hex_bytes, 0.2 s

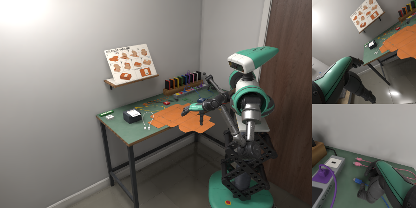R 553 891 2261, -19 91 36, 89 0 47, 13, tips 18 27 106, 17 67 107, 7 43 74, -10 41 66, -22 39 60. L 195 639 1165, -20 96 18, 72 27 -63, 96, tips 15 12 123, 21 -106 124, 4 -106 125, -13 -107 122, -28 -104 102. Base. Camera 1763, -2 42 91, 100 4 0

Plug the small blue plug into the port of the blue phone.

84980A8C0800800800DDC800800800800800800800800800800800800800800800800800800800800800000800800800800800800800800800800800800800800800800800800
